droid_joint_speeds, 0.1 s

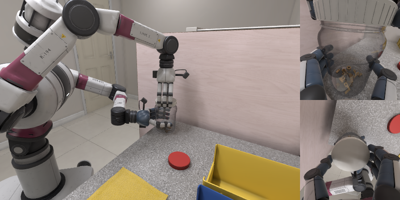R joints 157 -15 10 67 5 -71 125, 659 -60 153, 0 0 -100, -33 -94 0, 91, tips 0 -53 146, 23 52 147, 0 56 147, -23 50 147. L joints 83 15 88 108 -21 83 -1, 671 -65 57, 98 -19 -7, -19 -98 0, 85, tips 0 52 145, 23 -50 146, 0 -50 146, -23 -51 146. Torso joints 121. Camera 470 -699 404, 17 92 -35, 98 -19 -1

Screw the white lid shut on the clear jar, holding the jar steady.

[0.00, -0.05, -0.06, -0.01, 0.05, -0.02, 0.63, 0.40, 0.000, 0.000, 0.000, 0.000, 0.000, 0.000, 0.000, 0.000, 0.000, 0.000, 0.000, 0.000, 0.00, 0.00, 0.00, 0.00, 0.00, 0.00, 0.00, 0.45, 0.000, 0.000, 0.000, 0.000, 0.000, 0.000, 0.000, 0.000, 0.000, 0.000, 0.000, 0.000, 0.001]
